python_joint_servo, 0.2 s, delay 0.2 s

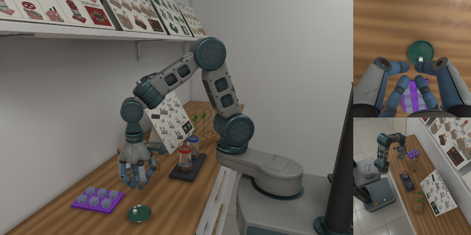R joints 21 -51 14 117 0 49 -15, 505 108 116, -1 0 -100, 71 70 -1, 21, tips 0 -20 157, 20 0 157, 0 20 157, -20 0 158. Torso joints 582. Base. Camera 148 696 564, 32 -90 -31, -94 -33 -2
arm.servo_j([0.372, -0.896, 0.247, 2.043, -0.002, 0.860, -0.255])
arm.gripper.move(0.021)
arm.move_thumb(0.000, -0.020, 0.157)
arm.move_index(0.020, 0.000, 0.157)
arm.move_middle(0.000, 0.020, 0.157)
arm.move_ring(-0.020, 0.000, 0.158)
torso.move(0.582)
base.move(0.000, 0.000, 0.000)

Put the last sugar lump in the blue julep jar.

arm.servo_j([0.340, -0.908, 0.326, 1.991, -0.004, 0.824, -0.211])
arm.gripper.move(0.022)
arm.move_middle(0.000, 0.020, 0.158)
arm.move_ring(-0.020, 0.000, 0.157)
